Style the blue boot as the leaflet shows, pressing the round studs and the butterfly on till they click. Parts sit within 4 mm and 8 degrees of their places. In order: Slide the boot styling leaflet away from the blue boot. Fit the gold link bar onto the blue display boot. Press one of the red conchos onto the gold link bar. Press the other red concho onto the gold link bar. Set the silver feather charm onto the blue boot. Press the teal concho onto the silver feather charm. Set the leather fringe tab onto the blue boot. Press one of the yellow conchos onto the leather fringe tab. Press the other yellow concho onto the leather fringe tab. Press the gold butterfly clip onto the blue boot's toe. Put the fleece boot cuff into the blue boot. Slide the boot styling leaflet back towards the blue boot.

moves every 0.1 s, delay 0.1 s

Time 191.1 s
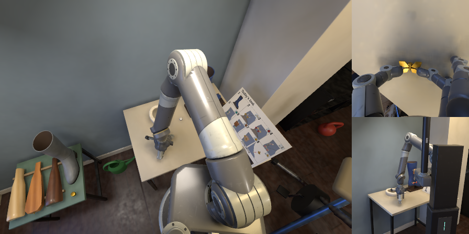C559 R484747337500600500526500596031t500471658i530604672m500525660r470604672e512583344 E505559

R504481501501498502500
R513474503501497502500r500497501
R525468507501495503500
R535467510501495504500
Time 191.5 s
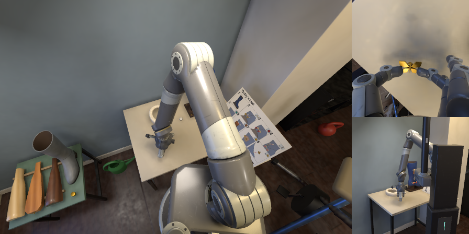C559 R487739338498600501523499597031t500471658i530597676m500525660r470596675e516574342 E505559

R540470510501497503500
R540474510501498502500e525471486
R537477509500499502500
R535479507e494475477
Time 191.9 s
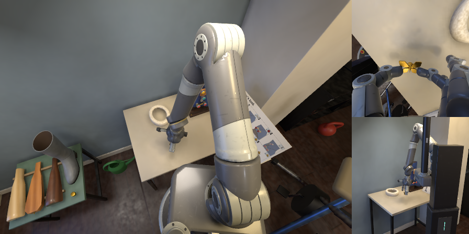C559 R503725343493600503518498598031t500471658i530597676m500525660r470596676e530560337 E505559

R533481507500500501500e479478476
R528482507e483482480
R530481504500500501500e495485483
R537477507500500502500e503483483
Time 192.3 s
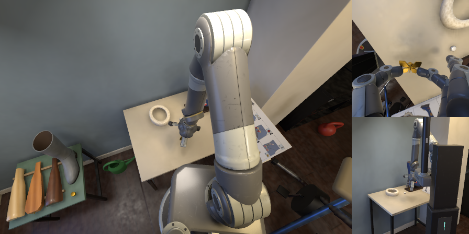C559 R517715347491600503517499598031t500471658i530597676m500525660r470596676e527549327 E505559

R541474507500501502500
R542473506
R542473507500501501500
R541473508499501502500
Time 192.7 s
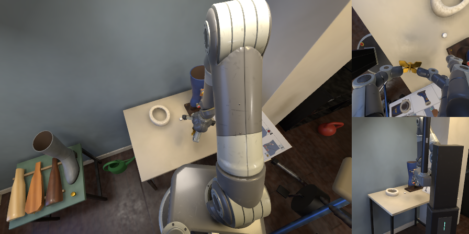C559 R534704350487599504518498598031t500471658i530597676m500525660r470596676e531541319 E505559

R541473510499501502500
R541474513499501502500
R541477518499500503500
R539483525499499503500
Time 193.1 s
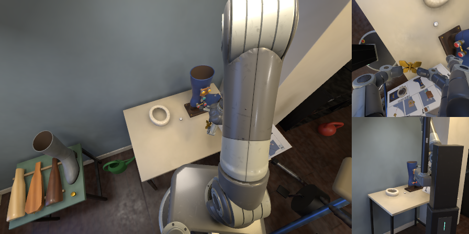C559 R553691354484599504520500598031t500471658i530597676m500525660r470596676e536536314 E505559

R535489530499498503500e517509514
R526495528499498503500
R517499521499498502500
R507500511
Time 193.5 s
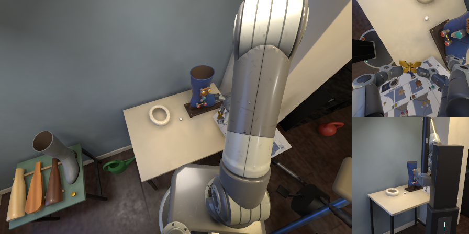C559 R567686366478598501517502598031t500471658i530597676m500525660r470596676e543540319 E505559

hold
R500499499501500500500
hold
R500500500
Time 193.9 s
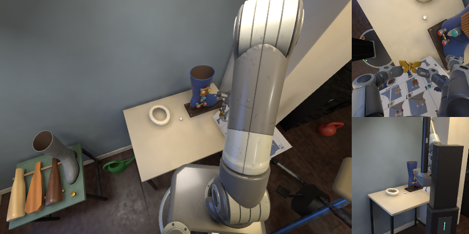C559 R569686369478597501516503599031t500471658i530597676m500525660r470596676e545541321 E505559

B503500501
B513500501
B527500500
B540500499
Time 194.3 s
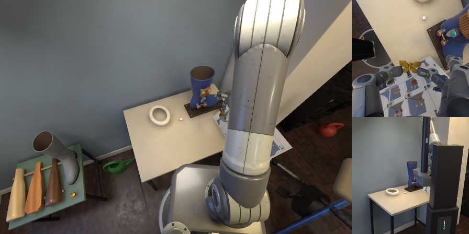C559 R569685369478597501516502599031t500471658i530597676m500525660r470596676e545541322 E505559

B545500499
B542500500
B531500500
B515500500
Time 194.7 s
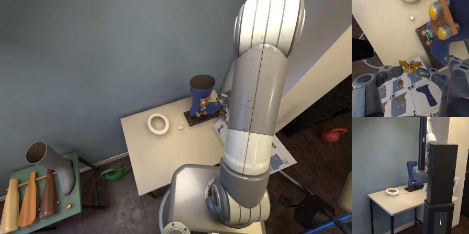C559 R569686368478597501516503599031t500471658i530597676m500525660r470596676e544541320 E505559

hold
hold
hold
hold
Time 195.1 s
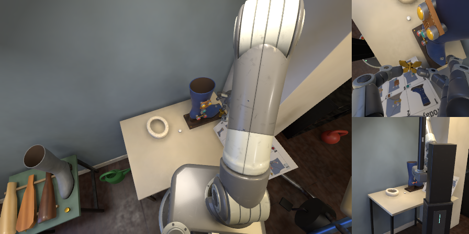C559 R569686369478597501516502599031t500471658i530597676m500525660r470596676e544541322 E505559

hold
hold
hold
hold
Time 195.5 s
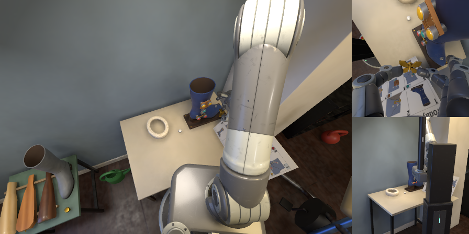C559 R569686369478597501516502599031t500471658i530597676m500525660r470596676e544541321 E505559

R505503510500499501500
R510506521500497502500
R515510532500495502500
R517514539500494503500
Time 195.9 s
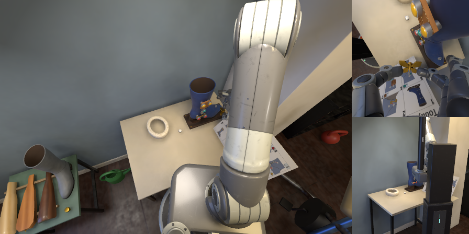C559 R572688375476597500513503599031t500471658i530597676m500525660r470596676e547547328 E505559

R516518540500493504500
R514521540500492503500
R511523539501491503500
R510526538501490504500e522542523
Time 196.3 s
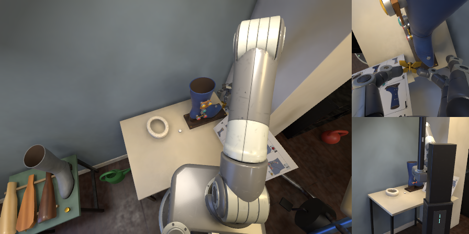C559 R578695391472596496502504600031t500471658i530597676m500525660r470596676e553560338 E505559

R508528535501488504500e524545521
R506530531502487504500
R501529524502486505500
R498527517502486504500
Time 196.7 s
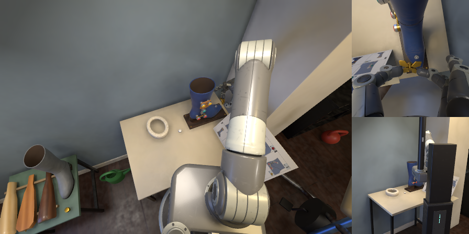C559 R581707406467594491483504598031t500471658i530597676m500525660r470596676e562580348 E505559

R497522510502488503500
R496515504502491503500
R498507501
hold
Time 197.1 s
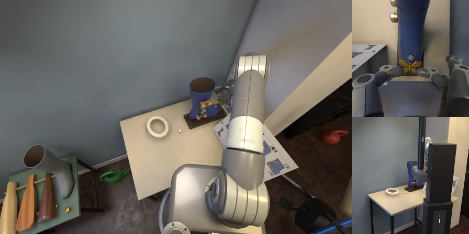C559 R580717411464592486464501593031t500471658i530597676m500525660r470596676e567595351 E505559

hold
hold
hold
hold
hold
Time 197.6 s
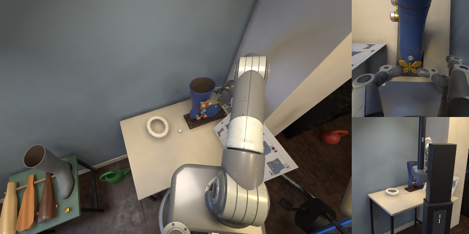C559 R580718411463592486464500593031t500471658i530597676m500525660r470596676e567595351 E505559

hold
hold
hold
R501500500500499500500
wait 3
R497503499500500503500
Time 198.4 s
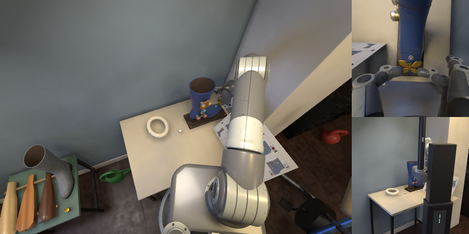C559 R581718411464592486463500593031t500471658i530597676m500525660r470596676e567595351 E505559

R494507499500499505500
R495509499499499504500
R495508499499499503500
R495506499
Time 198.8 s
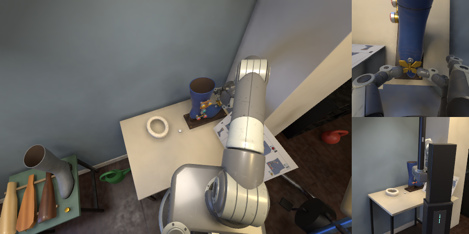C559 R578721411459590485462499593031t500471658i530597676m500525660r470596676e569600352 E505559

R497506498
R498505498
R498503499
R498502499
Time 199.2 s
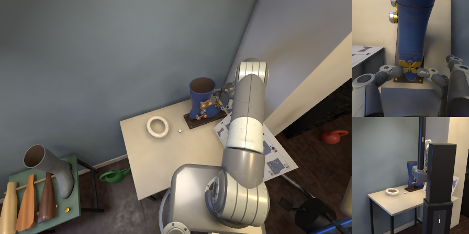C559 R577723410458589484462498593031t500471658i530597676m500525660r470596676e569601352 E505559

R498502499
hold
hold
hold
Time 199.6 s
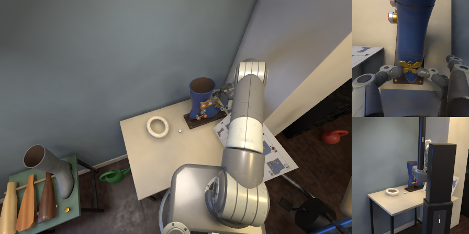C559 R576724410458589484462498593031t500471658i530597676m500525660r470596676e569601352 E505559

R499502499
R497504499
R497505499
R496507498
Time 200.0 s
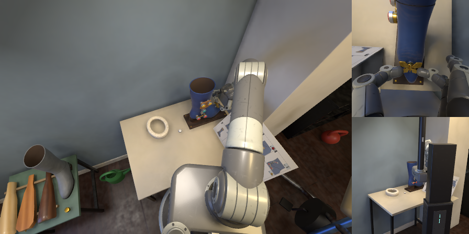C559 R576724410458589484462498593031t500471658i530597676m500525660r470596676e568601352 E505559

R494509498
R494510498
R494509497
hold
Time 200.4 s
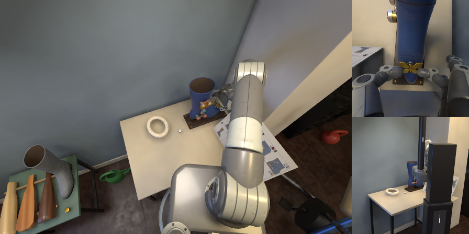C559 R576725410458590485462498593031t500471657i530597676m500526659r470596676e568601353 E505559

hold
hold
R496505498
R498502499
R500499500
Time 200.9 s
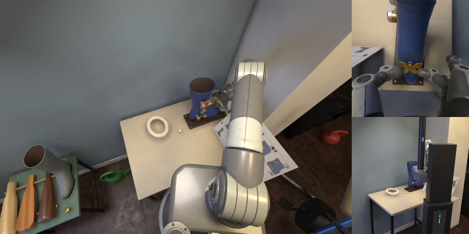C559 R576725410458589485462498593031t500471657i530597676m500526659r470596676e568601352 E505559

R501496500
R501496500
hold
R501497500
hold
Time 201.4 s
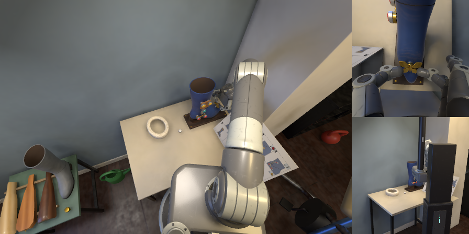C559 R576724410458589484462498593030t500471658i530597676m500525661r470596676e569601352 E505559

hold
R500500500
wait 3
Rt500505498m500492497r500499500
Rt500501500m500499500r500499500
Rt500499500m500501500r500501500
Rt500497500m500503500r500501500
Rt500495500m500504500
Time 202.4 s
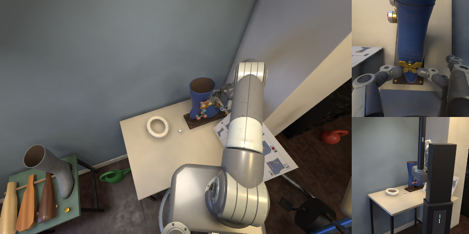C559 R576724410458589484462498593032t500471658i530597676m500526661r470596676e568601352 E505559

Rt500491501i500511494m500509500r500512494
Rt500493500i500516490r500518489
Rt500496500i500516490r500521486
Ri500515490r500516489
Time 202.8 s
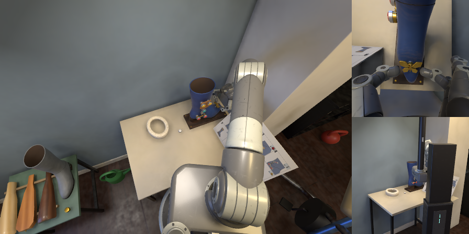C559 R576724410458589484462498593047t500464658i530609669m500534661r470609668e568601352 E505559

Ri500512491r500510493
Ri500508493r500506495
hold
Ri500503497
Ri500504496r500503497
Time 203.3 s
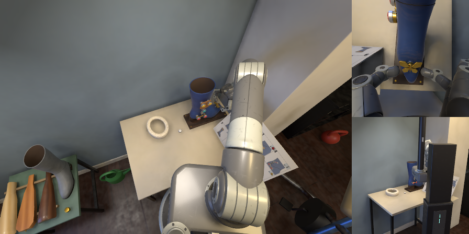C559 R576724410458589484462498593049t500463658i530621660m500535661r470622660e568601352 E505559

hold
R501498500r500504496
R503493501i500505496
R506489501500501499500
R508485501499504498500i500503497r500503497
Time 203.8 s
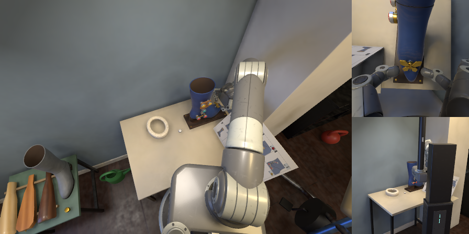C559 R577722410458590485462498593049t500463658i530624658m500535661r470622660e569601352 E505559

R507483499497508497500t500497505m500507510
R506482495495512495500t500490515m500515517
R503482489494515494500t500479516m500516513
R499480483494516494500t500474511i500499501m500524507
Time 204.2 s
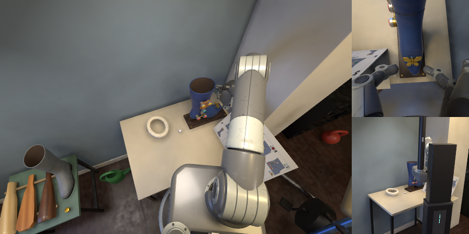C559 R580715409462591486477505597068t500456668i530625656m500547674r470621660e567594351 E505559

R496480475495516494500t500472504m500526502r500503497
R493480467496517494500t500473501m500528501
R489479460496517495500t500478501m500525500e479454482
R487480456497515496500t500485501r500503497
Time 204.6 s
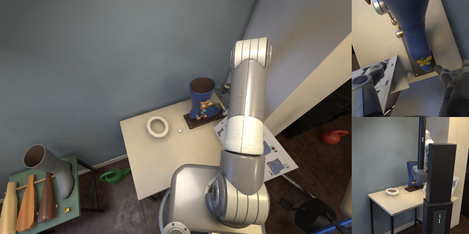C559 R578706396467594490504513599135t500422677i530624657m500580679r470620661e558577347 E505559

R486483453499514497500
R484485451500514498500t500493498m500501500r500503497
R484488451501514499500t500496498r500503497
R483492450502514501500r500503497
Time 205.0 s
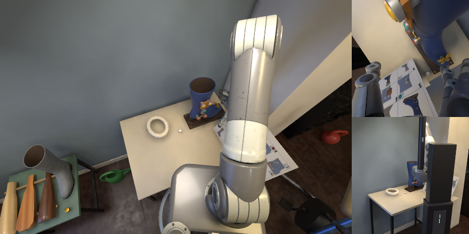C559 R572698376469595497528512595152t500409677i530624657m500591678r470618662e550557336 E505559

R482497450503514502500r500507494
R479504452504514503500e513478477
R476512457505512504500r500507493e520487484
R474519467506510505500r500503497
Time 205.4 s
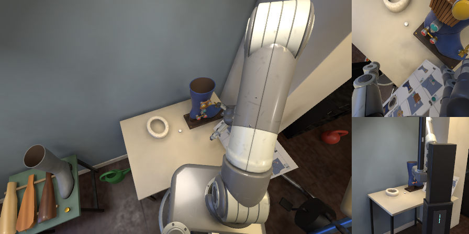C559 R563699354467594511548507587152t500408676i530624657m500591678r470623658e552544324 E505559

R471523476506509505500e530508503
R468523485504507504500e531513507
R466522492503505503500r500504496e518518514
R462521499503504502500e496521522
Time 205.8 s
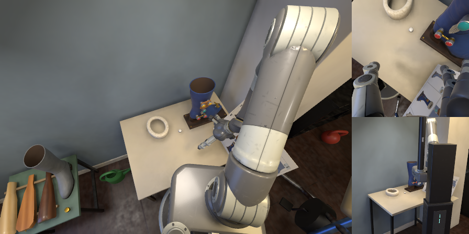C559 R549708345464590522559504581152t500408676i530624657m500591678r470622659e563546324 E505559

R456519506502504501500e477520524
R452516512501504500500e465516521
R451512517500504499500e459511514
R451507520499504498500e457505507
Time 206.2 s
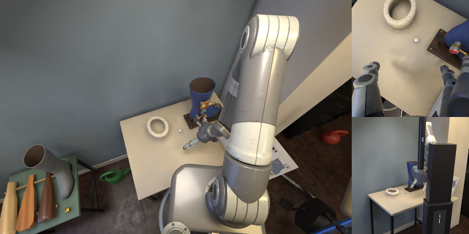C559 R530716348464590526564503577152t500408676i530624657m500591678r470622659e556555334 E505559

R451503522498504498500e458500501
R451501524497503497500e459498497
R452499525497503496500
R452498526497504496500
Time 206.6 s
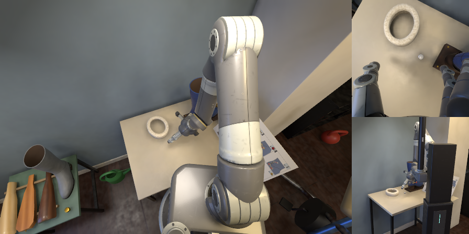C559 R508718358470592524568503573152t500408676i530624657m500591678r470622659e537556335 E505559

R452498526495504495500
R453499527494504493500
R454499528493506492500
R458501525491507490500
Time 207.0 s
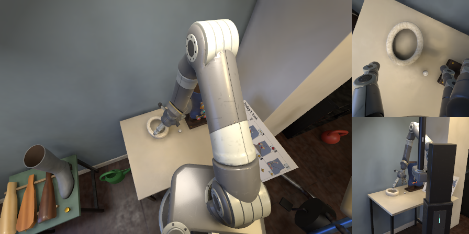C559 R487718370480596518573503568152t500408676i530624657m500591678r470622659e524557333 E505559

R467505520489507489500e475523507
R476507514490506490500e479525509
R486507509492505491500e483521507
R494505504495504494500e488515504
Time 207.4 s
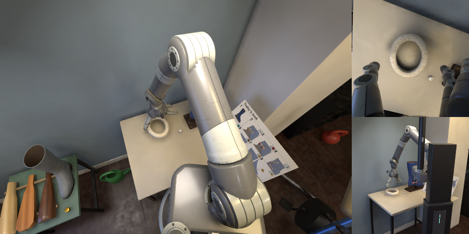C559 R473721377498600502581500559152t500408676i530624657m500591678r470622659e511568336 E505559

R498503501
hold
R501499500500500500500
hold
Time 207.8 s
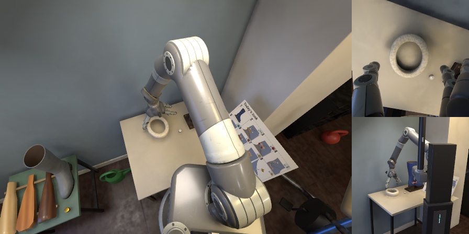C559 R473721378500600500582500557152t500408676i530624657m500591678r470622659e510570337 E505559

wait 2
Ri500499501r500501499
Ri500492507r500496504
Ri500480514r500483512
Ri500476516r500480513
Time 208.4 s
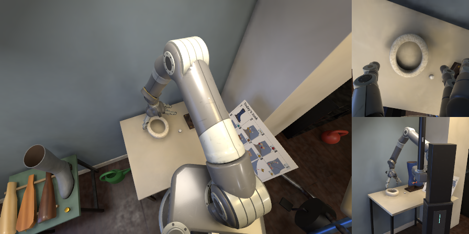C559 R473721378500600500582500557152t500408676i530622659m500591678r470620661e510570337 E505559

Ri500477513r500476513
Ri500484508r500483508
hold
hold
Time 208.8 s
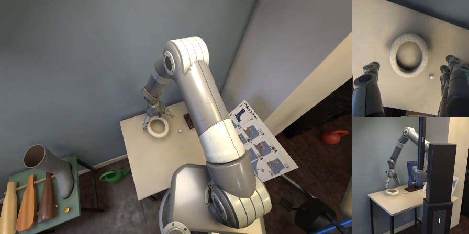C559 R473721378500600500582500557152t500408676i530595677m500591678r470594677e510570337 E505559

hold
R500506500
R500513499500501500500
R500520498500503500500
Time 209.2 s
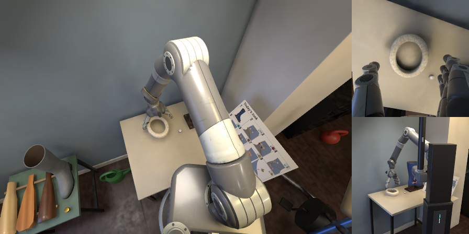C559 R473722378500600500582500557152t500407676i530591678m500591678r470591678e509571337 E505559

R499523498500503500500
R499522498500502500500
R500519499500502500500
R501516499
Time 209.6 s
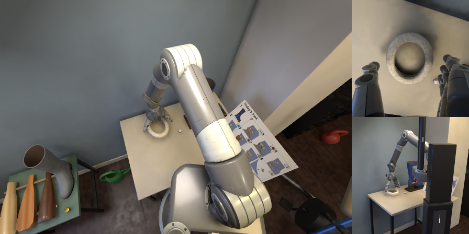C559 R472732377500600500584500554152t500407676i530591678m500591678r470591678e506578339 E505559

R500513500
R500512500
R500512500
R500510499
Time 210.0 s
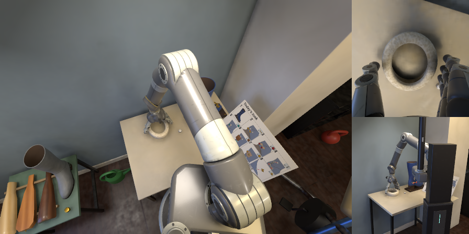C559 R473738377500600500585500553152t500407676i530591678m500591678r470591678e505583341 E505559

R500507500
hold
hold
R500500500t500505500i500495500m500496500r500496500
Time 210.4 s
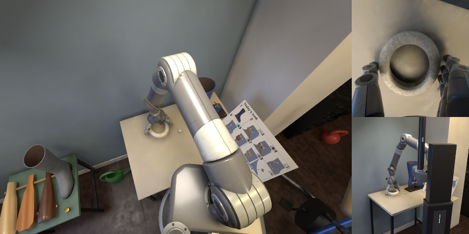C559 R473742377500600500585500553152t500407676i530591678m500591678r470591678e504586341 E505559

Rm500495500r500495500
Rt500505500i500496500r500496500
Rt500504500i500496500m500496500r500496500
Rt500504500i500496500m500496500r500496500
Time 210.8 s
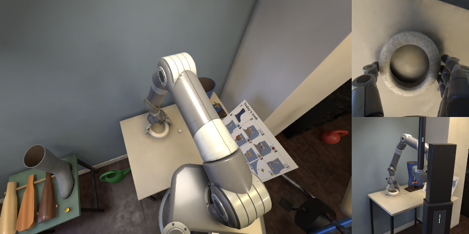C559 R472742377500600500585500553150t500412676i530586678m500586679r470585678e504586341 E505559

Rt500504500i500496500r500496500
Rt500502500i500497500m500497500r500496500
Rt500498500i500497500m500501500r500496500
Ri500497499r500496499
Ri500497499r500496499
